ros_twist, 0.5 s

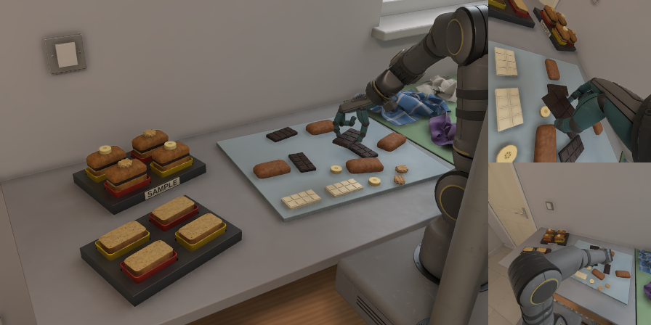R 456 -53 120, 0 -1 -100, 82 57 0, 25, tips 13 14 104, 12 65 105, 5 37 57. Base. Camera -397 692 693, 76 -41 -51, -47 -88 1

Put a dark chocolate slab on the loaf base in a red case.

twist: {linear: {x: -0.018, y: 0.247, z: 0.001}, angular: {x: -0.01, y: 0.01, z: 0.18}}
gripper: {position: 0.010}
thumb: {thumb_x: 0.000, thumb_y: 0.000, thumb_z: 0.000}
index: {index_x: 0.000, index_y: 0.000, index_z: 0.000}
middle: {middle_x: 0.000, middle_y: 0.000, middle_z: 0.000}
cmd_vel: {linear: {x: 0.000, y: 0.000}, angular: {z: 0.000}}
